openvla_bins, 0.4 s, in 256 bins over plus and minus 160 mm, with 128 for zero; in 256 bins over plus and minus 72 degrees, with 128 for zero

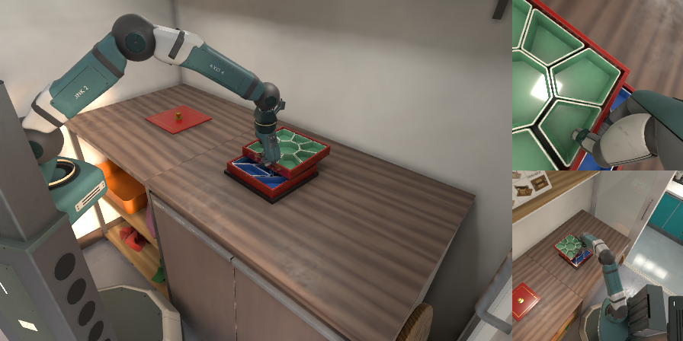R 17 -31 1063, -36 39 85, 46 87 -20, 0, tips 41 48 118, 20 49 122, 6 41 64. Base. Camera 640, 1 -83 -56

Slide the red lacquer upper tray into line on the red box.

122 131 123 128 128 128 0 128 128 128 128 127 127 128 128 128 128 128 128
